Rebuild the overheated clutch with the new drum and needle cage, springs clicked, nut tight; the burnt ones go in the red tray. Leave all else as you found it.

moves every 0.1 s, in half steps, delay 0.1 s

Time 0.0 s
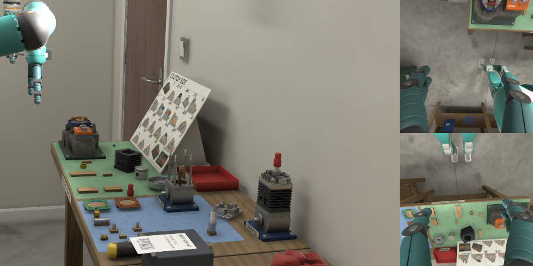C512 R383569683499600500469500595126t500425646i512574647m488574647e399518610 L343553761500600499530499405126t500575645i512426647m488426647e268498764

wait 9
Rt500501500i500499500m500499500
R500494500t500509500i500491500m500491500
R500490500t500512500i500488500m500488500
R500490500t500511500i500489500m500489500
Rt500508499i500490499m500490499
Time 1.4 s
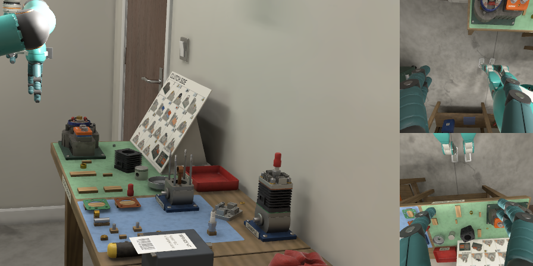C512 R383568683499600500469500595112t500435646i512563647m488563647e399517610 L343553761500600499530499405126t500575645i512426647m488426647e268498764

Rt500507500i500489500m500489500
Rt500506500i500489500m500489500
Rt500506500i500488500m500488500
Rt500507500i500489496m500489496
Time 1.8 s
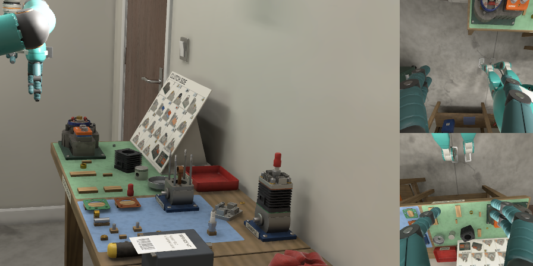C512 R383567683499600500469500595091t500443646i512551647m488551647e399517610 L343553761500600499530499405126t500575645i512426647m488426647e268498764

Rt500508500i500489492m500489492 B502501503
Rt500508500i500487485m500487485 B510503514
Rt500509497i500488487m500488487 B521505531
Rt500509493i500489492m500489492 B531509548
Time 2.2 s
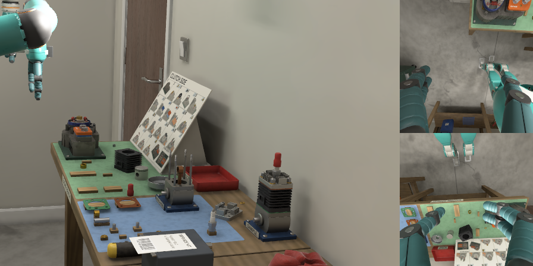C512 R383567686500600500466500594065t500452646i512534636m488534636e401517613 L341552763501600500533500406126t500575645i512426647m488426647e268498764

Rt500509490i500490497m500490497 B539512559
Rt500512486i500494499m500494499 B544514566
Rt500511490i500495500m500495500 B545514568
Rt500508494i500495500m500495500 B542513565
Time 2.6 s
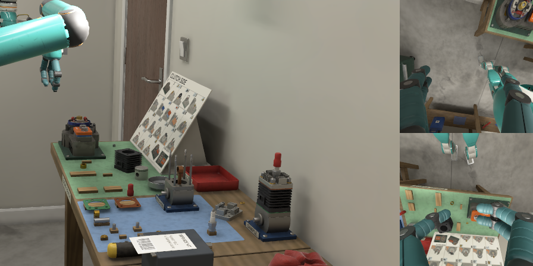C512 R389567711499600499450500587041t500466633i512524631m488524631e417517639 L334553780500600499549499413126t500575645i512426647m488426647e261498766

Rt500506498i500496500m500496500 B537511557
Rt500505500 B528508543
Rt500506500 B518505527
Rt500504500
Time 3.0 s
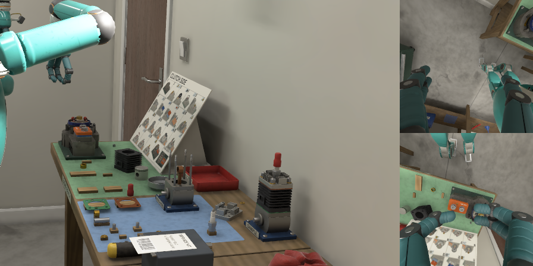C512 R389568734499600499437500578029t500474629i512520631m488520631e429517669 L325553793500600499562499422126t500575645i512426647m488426647e254498768

Rt500505498i500497498m500497498
Rt500501500i500499500m500499500
Rt500503499i500497499m500497499
Rt500500501i500502501m500502501
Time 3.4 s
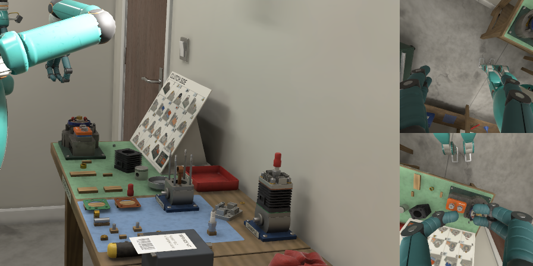C512 R389567734499600500437500577023t500478629i512519630m488519630e430517672 L323552792501600500563499422126t500575645i512426647m488426647e253498768

hold
R500500500
Ri500501500m500501500
hold
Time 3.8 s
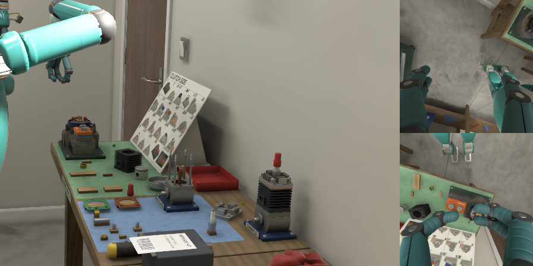C512 R389567734499600499437500577024t500479629i512520631m488520631e430517672 L324553793500600500563499422126t500575645i512426647m488426647e253498768

hold
R505510512500502500500
R510522523500506500500
R518536537500508500500
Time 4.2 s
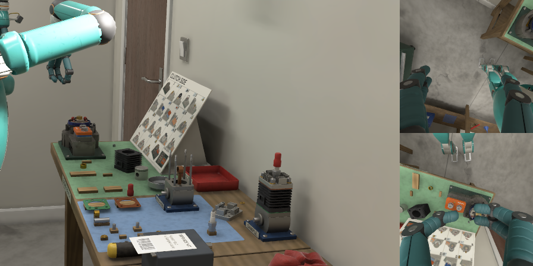C512 R390569736499600499438500578024t500479629i512520630m488520630e430517673 L324553793500600500563499422126t500575645i512426647m488426647e253498768

R525544550500510500500
R530554560502512498500
R532560564502514498500
R528556560502514498500
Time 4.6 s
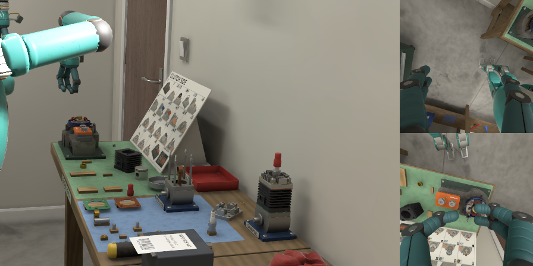C512 R395579747500600500444500583024t500479629i512520630m488520630e427523678 L324553793500600500563499422126t500575645i512426647m488426647e253498768

R525546552502512498500
R518534537500508498500
R512524525
R505512512502502500500
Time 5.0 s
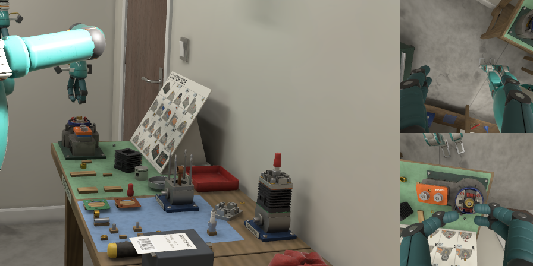C512 R399588757500600499451501587024t500479629i512520630m488520630e421530685 L324553793500600500563499422126t500575645i512426647m488426647e253498768

hold
hold
hold
hold
R502502500500514500500t500501500i500499500m500499500
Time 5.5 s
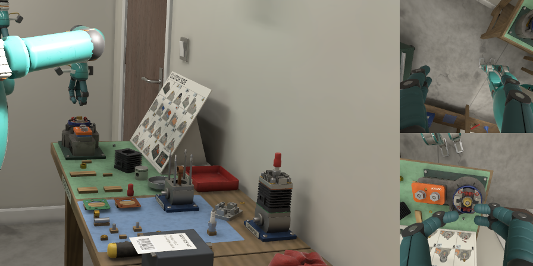C512 R400589758500600500451500587024t500479629i512520630m488520630e421531686 L324553793500600500563499422126t500575645i512426647m488426647e253498768

R500504500500532500500e498494500
R500506500500548500500
R498506502500562500500
R498512502502580500500
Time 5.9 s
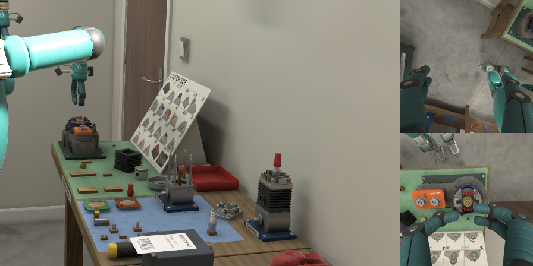C512 R400590758500600500470500596023t500480629i512519630m488519630e420530686 L324553793500600500563499422126t500575645i512426647m488426647e253498768

R498512502502592500500
R500512500502598502500e500498500
R500512500502600502500e498494502
R500512502502602500500e498498502
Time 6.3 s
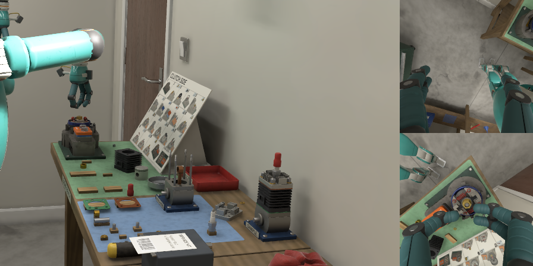C512 R400592758500600500534500594023t500480629i512519630m488519630e420531686 L324553793500600500563499422126t500575645i512426647m488426647e253498768

R498514502500604500500e498502504
R498514502500602500500e498502504
R500512502502596500500e498500502
R500510502502586500500e498500500
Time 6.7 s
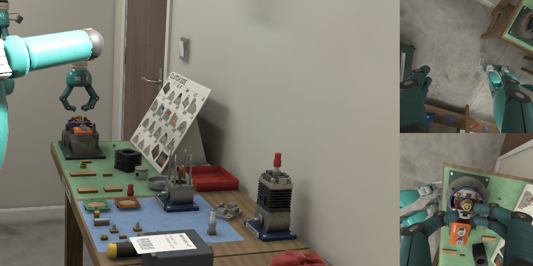C512 R399595758500600500589500545023t500480629i512519630m488519630e420531687 L324553793500600499563499422126t500575645i512426647m488426647e253498768

R500508500502574500500e498500500
R500508500500556500500e500502502
R500504502500538500500e500500502
R500508502500522500500
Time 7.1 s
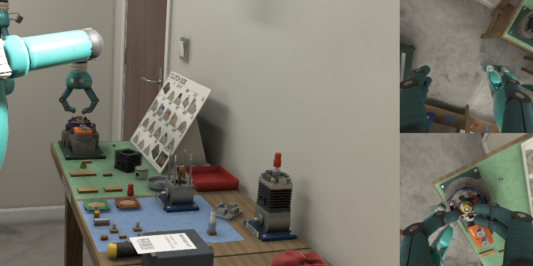C512 R399597759500600500600500492023t500480629i512519630m488519630e419531687 L324552793501600500563499422126t500575645i512426647m488426647e253498768

R500506500502512500500
R500508500
R502510500
R500512500
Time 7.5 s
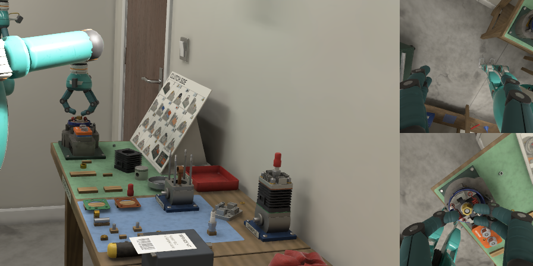C512 R399599759500600500598500480023t500480629i512519630m488519630e420532687 L324553793500600500563499422126t500575645i512426647m488426647e253498768

R500512500
hold
hold
hold
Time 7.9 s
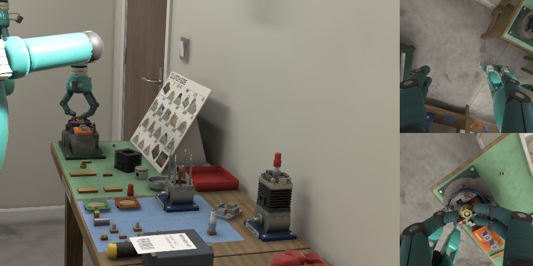C512 R399601759500600500598500480023t500480629i512519630m488519630e419533687 L324553793500600500563499422126t500575645i512426647m488426647e253498768

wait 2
R500500500t500504500i500495500m500495500
R500498500
Rt500504500i500495500m500495500
Rt500503500i500495500m500495500
Rt500503500i500495500m500495500
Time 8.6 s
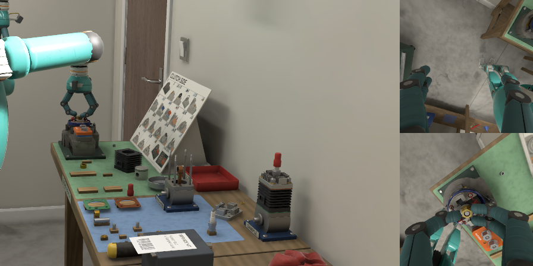C512 R399600759500600500598500480015t500483629i512515630m488515630e420533687 L324553793500600500563499422126t500575645i512426647m488426647e253498768

Rt500503500i500495500m500495500
Rt500504500i500495500m500501500
Rt500501500i500495500
Rt500499500i500495500
Rt500500499i500499499m500498499
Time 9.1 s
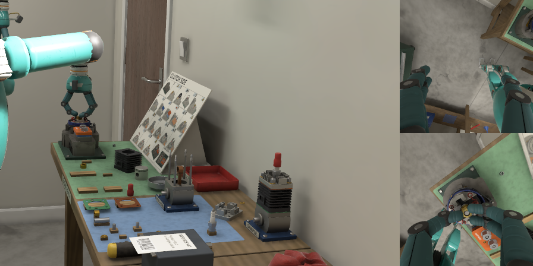C512 R399600759500600500598500480008t500486630i512509632m488513631e420533687 L324553793500600500563499422126t500575645i512426647m488426647e253498768

Rt500507496i500495496m500493497
Rt500514492i500490493m500488494
Rt500514491i500489492m500487493
Rt500513492i500489493m500488494
R500500500500486500500
R498500500498458500500
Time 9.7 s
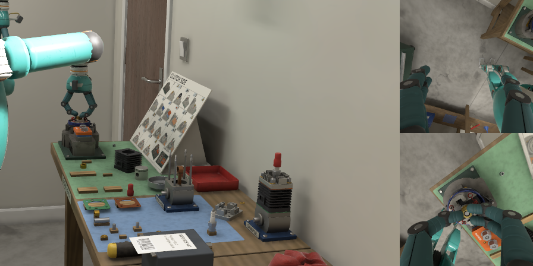C512 R399600759500600500598500481007t500487630i512509631m488513631e419533687 L324553793500600500563499422126t500575645i512426647m488426647e253498768

R498502500498430500500m500487493
R498502498498406500500e500502498
R498502498500392500500t500514490i500488492m500486492
R500502498500390498500t500516489i500486491m500484491
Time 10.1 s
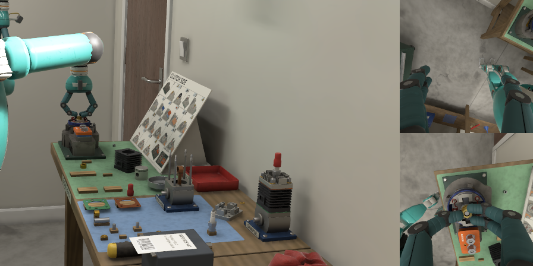C512 R399600759500600500593500537007t500487630i512509631m488513631e419533687 L324553793500600500563499422126t500575645i512426647m488426647e253498768

R500502498498388498500t500517488i500485490m500483490
R500502498498388500500e500502500
R500502498498388500500
R500502498498386500500
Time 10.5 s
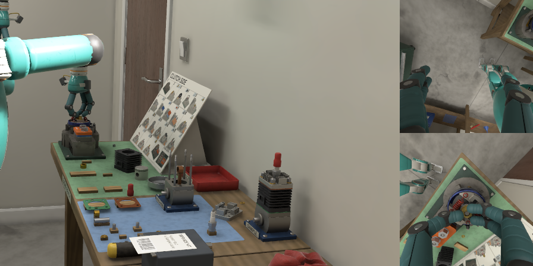C512 R399600758500600500536500593007t500487630i512509631m488513631e420535687 L324553793500600500563499422126t500575645i512426647m488426647e253498768

R502502498498388500500
R502502500498388498500e500502500
R502502500498388498500
R502502500498388500500
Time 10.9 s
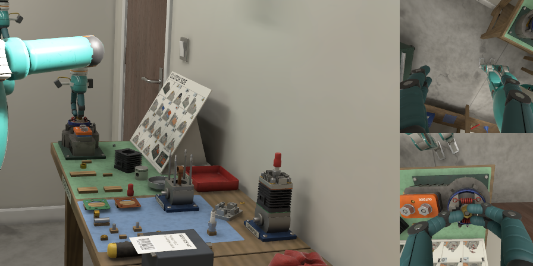C512 R399600758500600500456500590007t500487630i512509631m488513631e420536687 L324553793500600500563499422126t500575645i512426647m488426647e253498768

R502502500498388500500
R502502500500388500500e500500500
R502504502500388500500
R502504502498388498500
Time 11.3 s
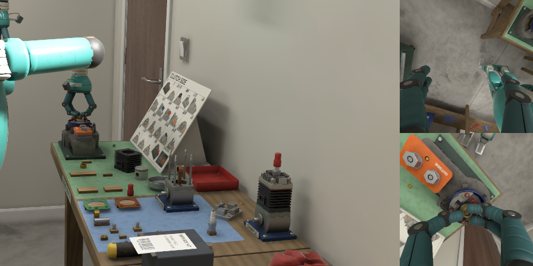C512 R400600758500600500404500528007t500487630i512509631m488513631e420536686 L324553793500600500563499422126t500575645i512426647m488426647e253498768

R502504502498388498500
R500504502498388500500e500502502
R500504502498388500500
R500504502498388498500
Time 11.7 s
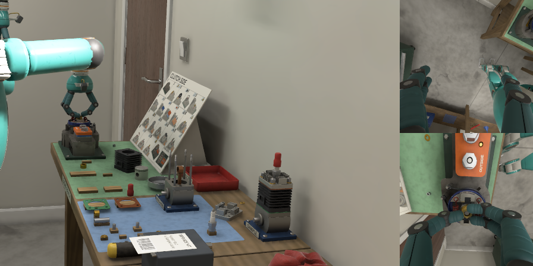C512 R400600758500600500414500449007t500487630i512509631m488513631e420537687 L324553793500600500563499422126t500575645i512426647m488426647e253498768

R500504502498388498500
R498504502498388500500e498500502
R498504502498398500500
R498504502500414500500
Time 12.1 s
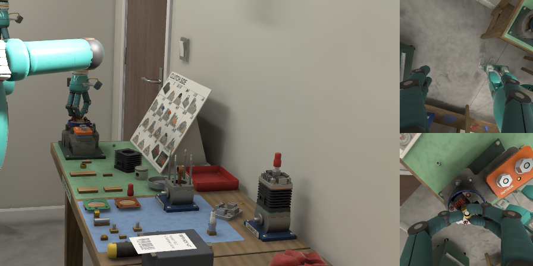C512 R400600759500600500479500402007t500487630i512509631m488513631e420538687 L324553793500600500563499422126t500575645i512426647m488426647e253498768

R498504502500442500500
R498504502500474500500
hold
hold
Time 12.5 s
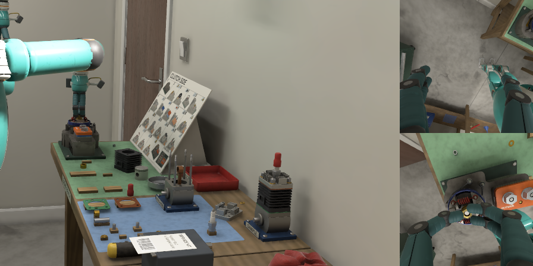C512 R400600759500600500513500401007t500487630i512509631m488513631e420538687 L324553793500600500563499422126t500575645i512426647m488426647e253498768

Rt500514491i500489493m500487493
R498504500500502500500t500505497i500496498m500495498
R498502500500506500500t500499500i500501500m500501500
R498502500500518500500t500498500i500502500m500502500
R498502500500556500500t500496500i500504500m500504500
R498500500500596500500t500495500i500505500m500505500e498494502
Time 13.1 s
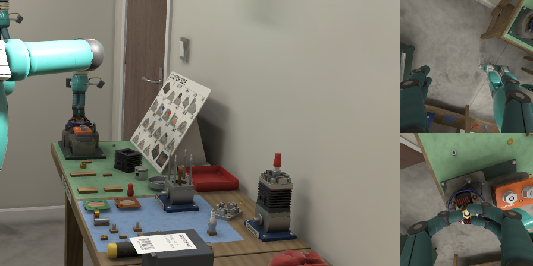C512 R400600759500600500508500400009t500486629i512509631m488514631e420538687 L324553793500600500563499422126t500575645i512426647m488426647e253498768

R500500500502614500500t500495500i500509500m500503500
R500498500502616500500t500498500i500509500
R502500500502618500500i500505500e500494500
R502500500502618500500i500501500
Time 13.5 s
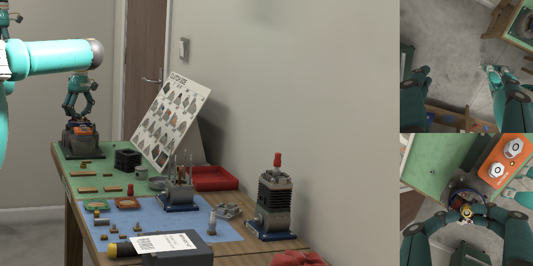C512 R400600759500600500437500423020t500481630i512517631m488518631e420538687 L324553793500600500563499422126t500575645i512426647m488426647e253498768

R500500498502616500500
R500500498502618502500
R500500498502618502500e500494500
R500500498500618500500
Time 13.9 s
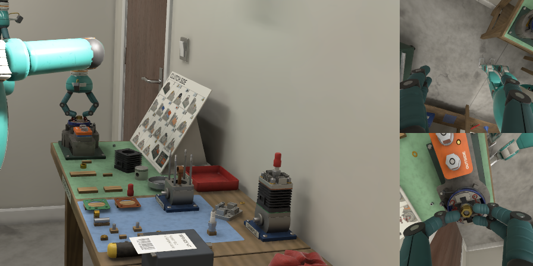C512 R400600759500600500400500498020t500481630i512518631m488518631e420537687 L324553793500600500563499422126t500575645i512426647m488426647e253498768

R500500500500618500500
R498502500502616502500e500496500
R498502500502618502500
R500500500502618500500
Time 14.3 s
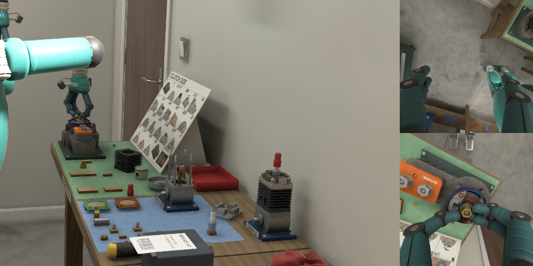C512 R400600758500600500434500575020t500481630i512518631m488518631e420536687 L324553793500600500563499422126t500575645i512426647m488426647e253498768

R498500500502616500500e500494502
R498500500502616500500
R500500500502616502500
R500500500502618502500e498494502
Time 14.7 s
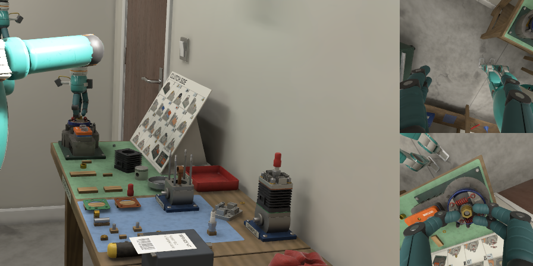C512 R399600758500600500514500599020t500481630i512518631m488518631e420535687 L324553793500600500563499422126t500575645i512426647m488426647e253498768

R500500502502616500500
R500500502502616500500
R498502502502616502500e498494502
R500502502502618502500t500504500i500495500m500495500
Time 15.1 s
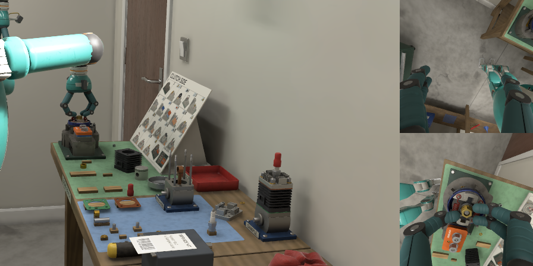C512 R399600759500600500584500554020t500481630i512518631m488518631e420534687 L324553793500600500563499422126t500575645i512426647m488426647e253498768

R502500502502618500500t500505500
R500502500500608500500t500505500i500494500m500494500e496494502
R500502500500568500500t500504500i500494500m500494500
Rt500498500i500494500m500499500
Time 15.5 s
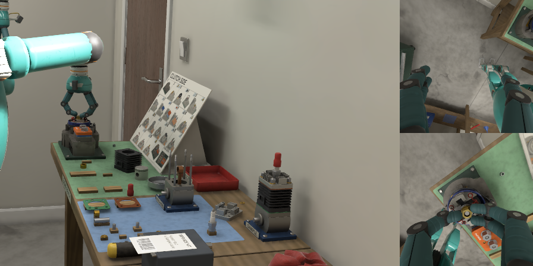C512 R399600759500600500596500472012t500485630i512514631m488514631e419533687 L324553793500600500563499422126t500575645i512426647m488426647e253498768

R500502500500504500500i500494500m500500499
Rt500501498i500498498m500496497
Rt500507496i500495496m500492496
R498500502500494500500t500512493i500492494m500489494
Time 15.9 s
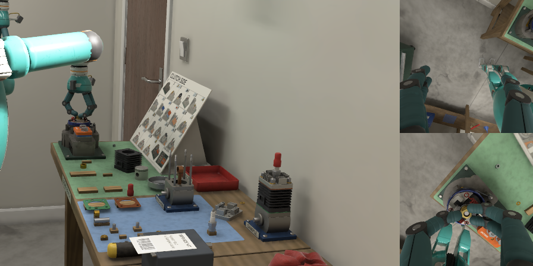C512 R400601759500600500592500461010t500484629i512509632m488513631e419532687 L324553793500600500563499422126t500575645i512426647m488426647e253498768

R498500500500470500500t500512493i500490494m500488494
R498500500500442500500
R498500500498414500500
R498500500498394500500t500512493m500487493e500502500
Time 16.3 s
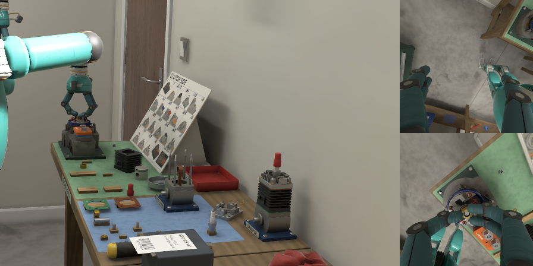C512 R399601759500600500598500482008t500486629i512510631m488512631e419533687 L324553793500600500563499422126t500575645i512426647m488426647e253498768

R498500498498386500500
R498500498498382500500
R500500498498382500500
R500500498498384500500e502502498
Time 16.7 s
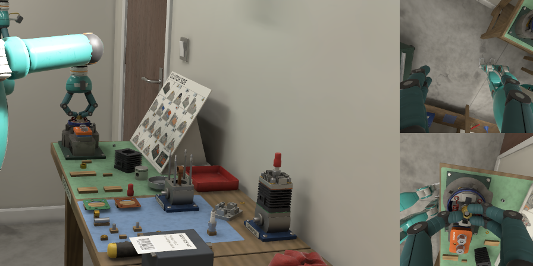C512 R399600759500600500580500559008t500486629i512510631m488512631e419534687 L324553793500600500563499422126t500575645i512426647m488426647e253498768

R500500498498386500500
R500500498498384500500
R500500500498384500500
R502500500500384500500e502500498
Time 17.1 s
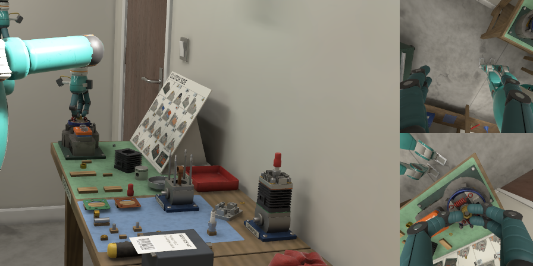C512 R399600758500600500508500600008t500486629i512510631m488512631e420535687 L324553793500600500563499422126t500575645i512426647m488426647e253498768

R502500500500382500500
R502500500498382498500
R502500500498384498500
R502500500498386500500e500500500
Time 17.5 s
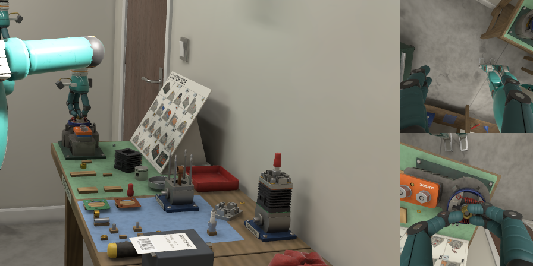C512 R400600758500600500429500571008t500486629i512510631m488512631e420536687 L324553793500600500563499422126t500575645i512426647m488426647e253498768

R502500502498384500500
R502500502498382498500
R500500502500384498500
R500500502498384500500e498500500
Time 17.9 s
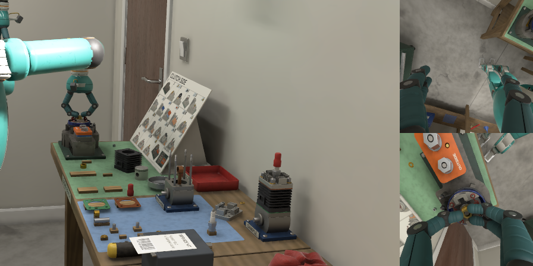C512 R400600758500600500400500493008t500486629i512510631m488512631e420537687 L324553793500600500563499422126t500575645i512426647m488426647e253498768

R500500502498382500500
R500500502498384498500
R500500502500384500500e498500502
R498500502498388500500
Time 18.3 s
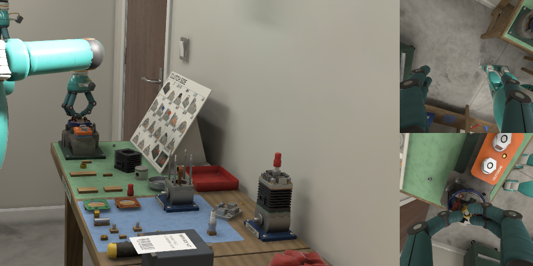C512 R400600759500600500440500420008t500486629i512510631m488512631e420538687 L324553793500600500563499422126t500575645i512426647m488426647e253498768

R498500502498402500500
R498502502500424500500
R498502502500456500500
hold
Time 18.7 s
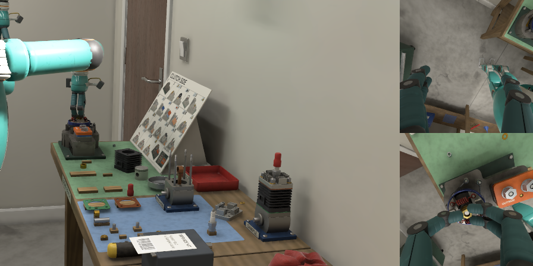C512 R400600759500600500506500400008t500486629i512510631m488512631e420538687 L324553793500600500563499422126t500575645i512426647m488426647e253497768

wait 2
Rt500506497i500495497m500493496
R498500502500502500500t500499500i500499500m500499500
R498500502500508500500t500498500i500502500m500501500
R498500502500518500500t500497500i500503500m500503500
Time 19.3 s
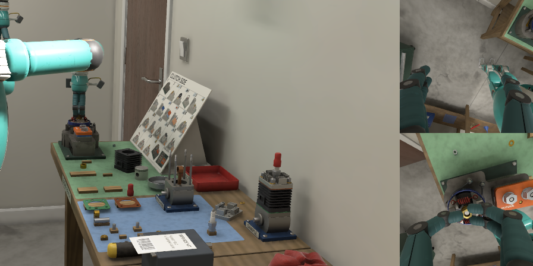C512 R400600759500600500513500401008t500486629i512510631m488513631e419538687 L324553793500600500563499422126t500575645i512426647m488426647e253498768

R498500500502556500500t500496500i500505500m500504500e502494500
R500500498502594500500t500496500i500508499m500505499
R500500498502614500500i500508499m500503499
R502500500500618500500i500505499e500494500
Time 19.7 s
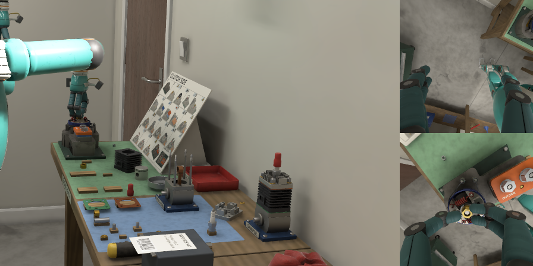C512 R400600759500600500475500403016t500482629i512514631m488516631e420538687 L324553793500600500563499422126t500575645i512426647m488426647e253498768

R502500500500618500500i500501500
R502500500502618500500i500499500
R500500498502616500500
R500500496502616500500i500499500e502494498
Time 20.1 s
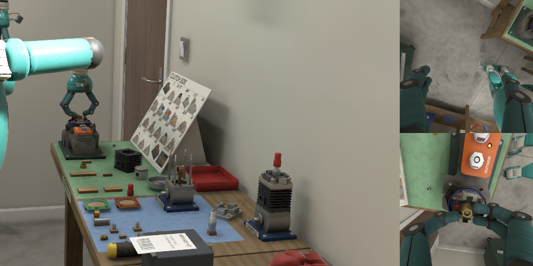C512 R400600759500600500410500457020t500481629i512519630m488518631e420537687 L324553793500600500563499422126t500575645i512426647m488426647e253498768

R498500498502618502500
R500500500502618502500
R500500500502618502500e498494500
R498500498500616500500
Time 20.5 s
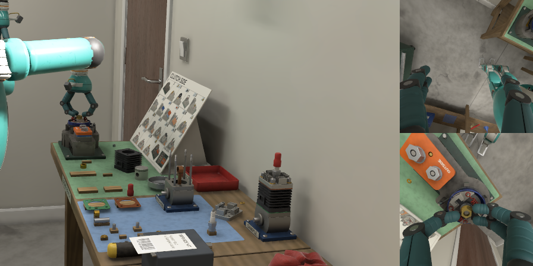C512 R400600758500600500409500541020t500481629i512518630m488518631e420537687 L324553793500600500563499422126t500575645i512426647m488426647e253498768

R498498498502618500500
R498504500502616500500e502496500
R500500502502616500500
R500498502502616502500
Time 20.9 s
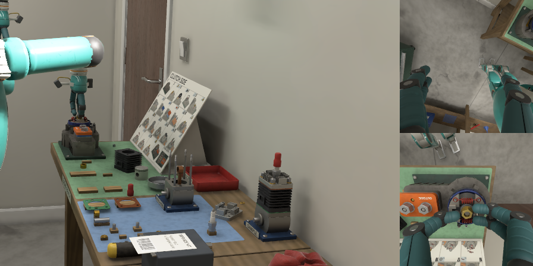C512 R399600758500600500472500596020t500481629i512518630m488518631e420535687 L324553793500600500563499422126t500575645i512426647m488426647e253498768

R500498500502616502500e498492500
R500500500502618500500
R500500502502616500500
R498502502502618502500
